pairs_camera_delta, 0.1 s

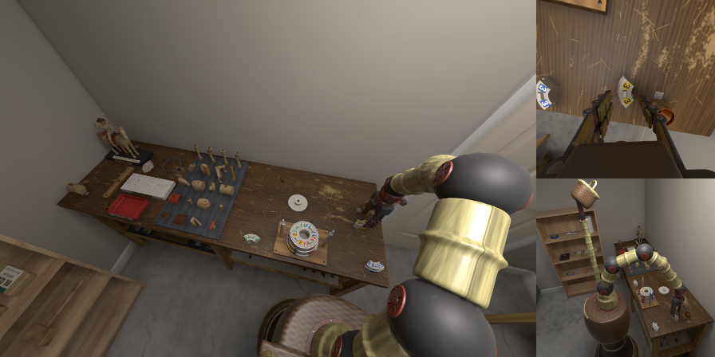R 482 195 932, 0 61 80, 0 -80 61, 53. Base. Head 16 52. Camera 1767, 0 -61 -79

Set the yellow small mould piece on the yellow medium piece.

position x=+0 y=+2 z=+2 | base forward=+0 left=+0 turn_left=+0.0
